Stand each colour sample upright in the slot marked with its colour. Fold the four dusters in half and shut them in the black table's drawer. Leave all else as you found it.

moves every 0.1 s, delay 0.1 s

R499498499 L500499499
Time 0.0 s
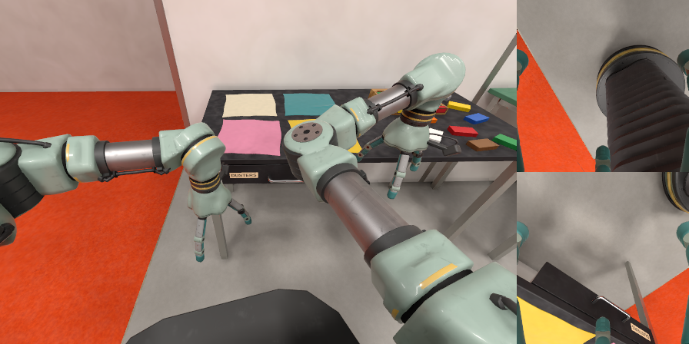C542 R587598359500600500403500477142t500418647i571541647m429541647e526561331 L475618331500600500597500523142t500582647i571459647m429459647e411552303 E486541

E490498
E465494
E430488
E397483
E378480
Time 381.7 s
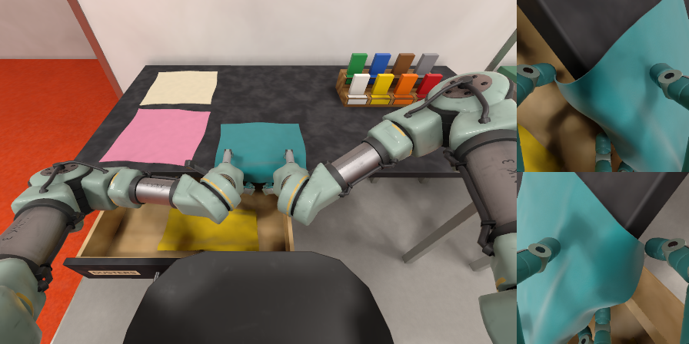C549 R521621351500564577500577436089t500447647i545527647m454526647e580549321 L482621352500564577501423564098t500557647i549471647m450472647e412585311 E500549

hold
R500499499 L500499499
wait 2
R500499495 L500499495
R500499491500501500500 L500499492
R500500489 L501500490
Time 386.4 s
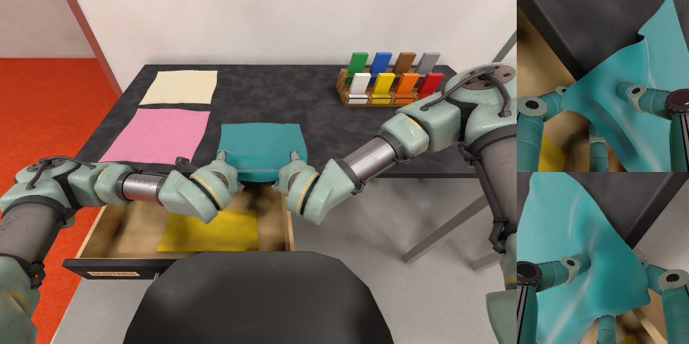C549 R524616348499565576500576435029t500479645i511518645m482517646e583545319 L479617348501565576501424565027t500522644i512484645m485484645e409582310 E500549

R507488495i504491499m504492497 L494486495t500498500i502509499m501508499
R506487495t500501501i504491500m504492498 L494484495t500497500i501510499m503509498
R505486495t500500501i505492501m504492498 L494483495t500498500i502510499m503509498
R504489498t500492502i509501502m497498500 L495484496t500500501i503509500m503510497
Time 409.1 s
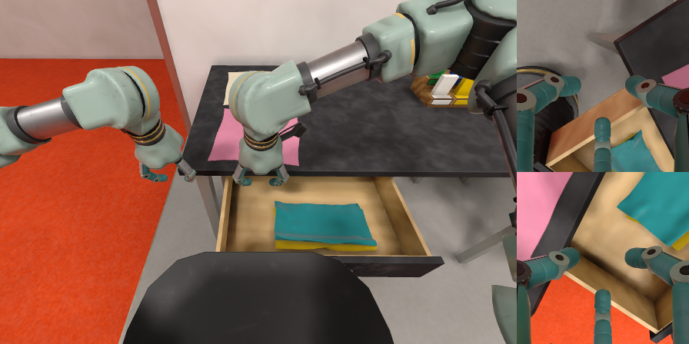C549 R504601337500596528500528404049t500467646i528517646m472516647e568518318 L453601340500596528500472596049t500533647i528484647m472483646e388558302 E500549

R523498528522500500500 L526498529522500500500
R523501531522500500500 L526502531523500500500
R522504532522500500500 L526504532523500499500e522534510
R522505533522500500500 L526505533523500499500e525537509
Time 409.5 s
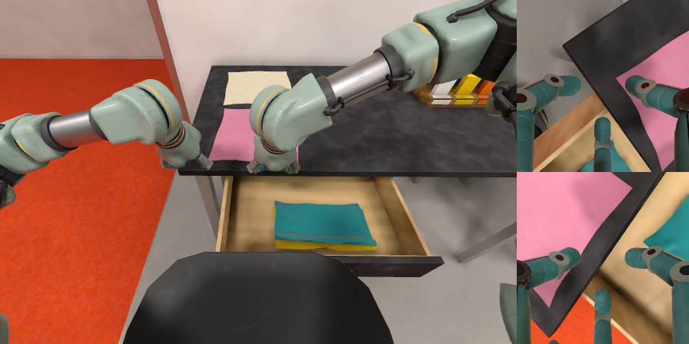C549 R511600347500586551500551414050t500467646i528517646m472516647e574519317 L461600350500586551501449586049t500533647i528484647m472483646e394562307 E500549

R522506533522500500500 L526505533522500500500e525540507
R522505533523500500500 L525505533522500500500e525539505
R521506533522500500500 L524506532522500500500
R517510529517500500500 L520510529517500500500
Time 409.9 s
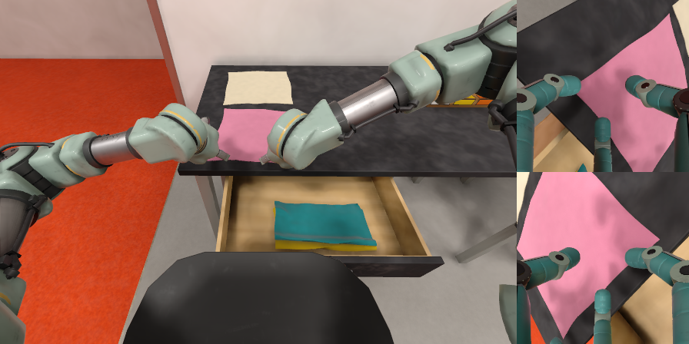C549 R518602359500571570500570429050t500467646i528517646m472516647e579525318 L470602362500571570500430571049t500533647i528484647m472483646e402574310 E500549

R512515524511500500500 L514514524511500500500
R507518516 L508517517506500500500
R504518510 L504517510
R502513504 L502514504
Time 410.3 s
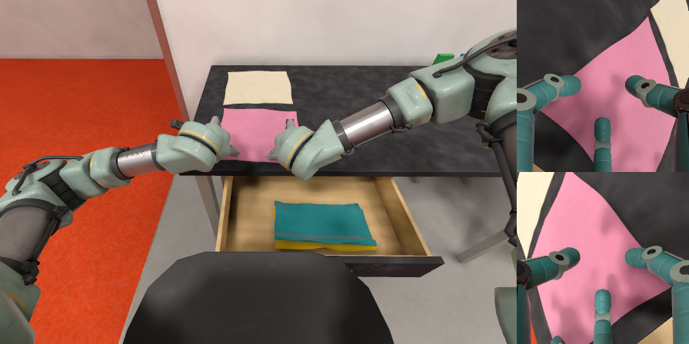C549 R522607367500562579500579438050t500467646i528517646m472516647e582534319 L474607370500562578500422562049t500533647i528484647m472483646e407582310 E500549

R501509501 L501509501
hold
R500502499
L500501499
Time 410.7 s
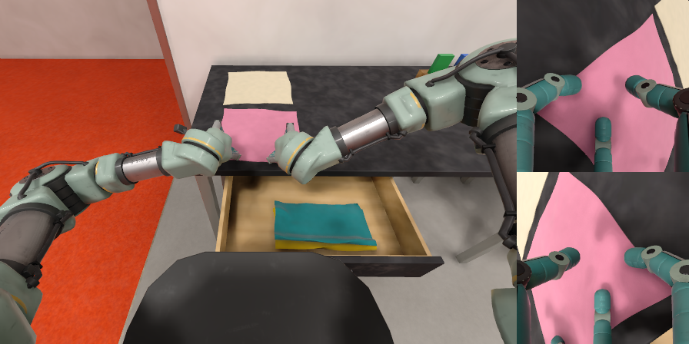C549 R522610368500561579500579439049t500467646i528516646m472516647e582537320 L474610371500561579500421561049t500533647i528485646m472485646e407585309 E500549

Ri501501501 Li500498501
Ri501502501m500502500 Lm499498501
Li501497501
R500500499i501503501m499503500 L500500498m499497501
R500500497 L500500496i501496500
R500500494 L500500493499500500500
R500501491499500500500i501504501m499503501 L500500488m499496501
